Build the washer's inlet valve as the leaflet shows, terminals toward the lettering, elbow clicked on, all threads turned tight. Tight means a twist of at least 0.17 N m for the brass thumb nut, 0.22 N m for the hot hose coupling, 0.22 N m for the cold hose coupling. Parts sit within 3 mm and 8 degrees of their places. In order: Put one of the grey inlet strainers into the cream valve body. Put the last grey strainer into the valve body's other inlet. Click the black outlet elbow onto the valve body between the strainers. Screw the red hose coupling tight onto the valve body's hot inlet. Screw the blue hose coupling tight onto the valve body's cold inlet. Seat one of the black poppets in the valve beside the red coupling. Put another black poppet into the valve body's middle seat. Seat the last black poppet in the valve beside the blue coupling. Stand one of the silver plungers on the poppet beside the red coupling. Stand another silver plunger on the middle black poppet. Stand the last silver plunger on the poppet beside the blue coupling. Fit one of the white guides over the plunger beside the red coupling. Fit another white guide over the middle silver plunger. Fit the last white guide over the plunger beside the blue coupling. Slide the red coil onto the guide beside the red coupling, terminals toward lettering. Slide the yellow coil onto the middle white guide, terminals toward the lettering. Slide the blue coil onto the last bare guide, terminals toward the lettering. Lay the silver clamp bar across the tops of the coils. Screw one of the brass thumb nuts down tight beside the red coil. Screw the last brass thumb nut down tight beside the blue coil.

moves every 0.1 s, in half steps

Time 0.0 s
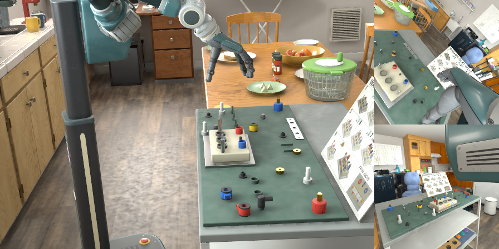C521 R524598609500600500594499534096t515488623i521606624m504606625r487607622l472604602e426518597

R499500503
R499504503
R499516503e501522497
R501534502e501540497
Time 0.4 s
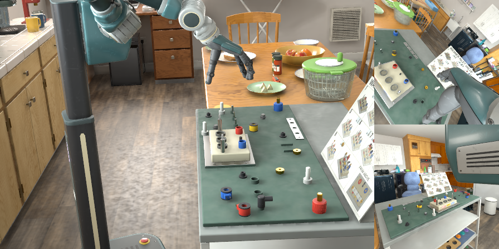C521 R524601609500600500594499534096t515488623i521606624m504606625r487607622l472604602e427519597

R501548502e503552497
R501554502e504552494
R499554503e504550494
R499544503e502548495
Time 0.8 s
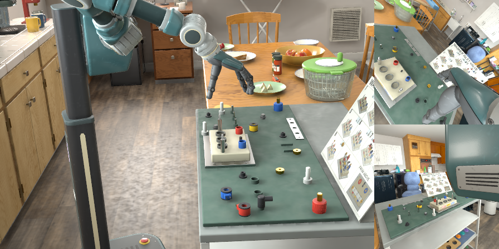C521 R524612609500600500594500534096t515488623i521606624m504606625r487607622l472604602e427529597

R499538503e501546497
R499534503e499546498
R499524503e497540499
Re497524499
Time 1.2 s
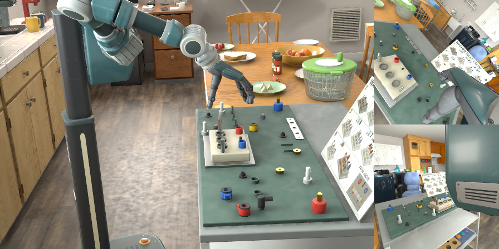C521 R524618609500600500594499534096t515488623i521606624m504606625r487607622l472604602e427537597

hold
hold
hold
R501502502
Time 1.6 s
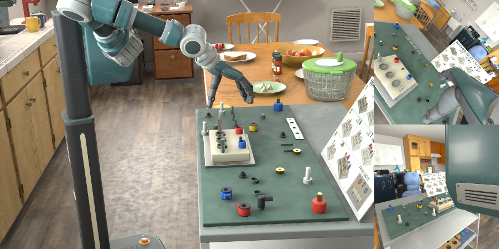C521 R524618609500600500594499534096t515488623i521606624m504606625r487607622l472604602e426538597

B497499500
B488498500
B474495500
B463493499
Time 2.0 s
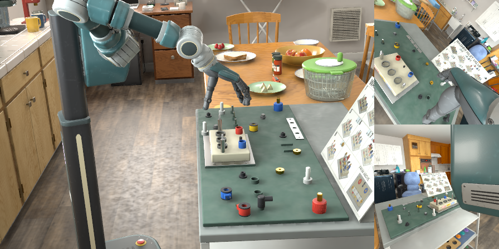C521 R519618606500600500594500534096t515488623i521606624m504606625r487607622l472604602e422538595

B461492499
B470494499
B486497500
hold
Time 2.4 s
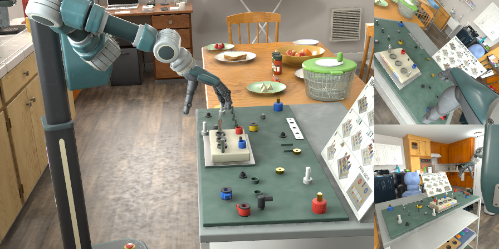C521 R507618599501600501594499534096t515488623i521606624m504606625r487607622l472604602e411538588

hold
hold
hold
hold
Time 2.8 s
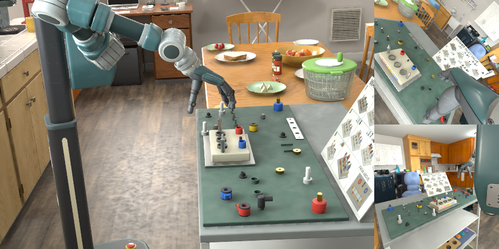C521 R510618601500600500594500534096t515488623i521606624m504606625r487607622l472604602e412538589

hold
hold
hold
Rm500499500
Ri498500500m500488501r500494501l500499500
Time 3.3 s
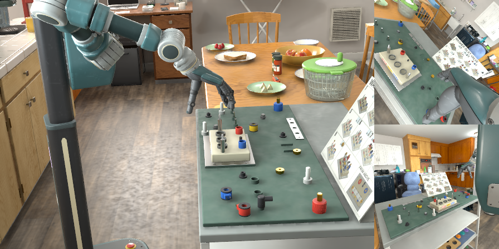C521 R509618600500600500594499534096t515488623i521606624m504606625r487607622l472604602e412538589

Ri496500500m500457488r500467498l502482507
Ri495500500m502442464r502438474l505451500
Rm502456455r502445453l507438474
Ri498500500m502480466r503470452l505457455
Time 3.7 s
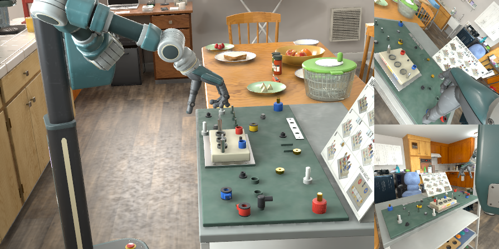C521 R509618600500600500594499534073t515488623i516605624m505548593r489546597l476554602e412538589

Rm501495485l503484459
Rm500498493l500499480
Rm500500495
Rr500500498l501500498
